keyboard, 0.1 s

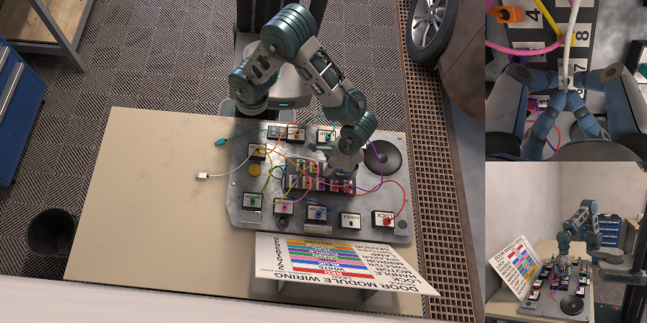R 309 994 386, 5 100 -1, 77 -4 64, 12, tips 0 -22 156, 22 0 155, 0 9 150, -9 0 150. Base. Camera 1074, 1 93 38, 100 -1 0

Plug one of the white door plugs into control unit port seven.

> f1 x12
